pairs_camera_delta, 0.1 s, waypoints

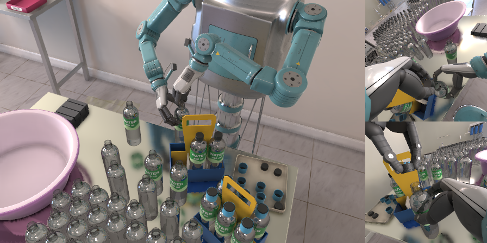R -8 -21 1226, 74 65 17, -41 64 -65, 52, tips 15 14 124, 21 81 125, 5 80 125. L 0 -90 1140, -1 49 87, 64 -67 38, 20, tips 15 -28 124, 22 -62 126, 4 -63 125. Base. Camera 1003, 2 -71 -71

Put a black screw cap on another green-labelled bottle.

R: position x=+0 y=+0 z=-1 grip=-14 thumb thumb_x=-1 thumb_y=+23 thumb_z=-4 index index_x=-1 index_y=-14 index_z=-2 middle middle_x=-1 middle_y=-9 middle_z=-1 | L: position x=-4 y=+8 z=+11 rotation rx=+0.3 ry=-1.5 rz=-2.1 grip=-15 thumb thumb_x=+2 thumb_y=-22 thumb_z=-8 index index_x=-1 index_y=+16 index_z=-6 middle middle_x=+1 middle_y=+7 middle_z=-3 | base forward=+0 left=+0 turn_left=+0.0
